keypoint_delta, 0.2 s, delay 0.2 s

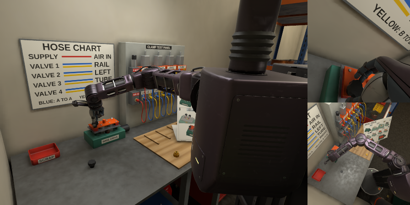R -284 373 807, 0 100 0, -21 0 98, 38, tips 13 14 104, 20 64 105, 6 64 106, -8 34 56, -18 33 50. Base. Camera 497, 1 30 95, 100 -4 0

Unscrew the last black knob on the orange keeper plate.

R499501500461499502544499499t500500500i500500500m500500500r500500500l500500500 B500500500
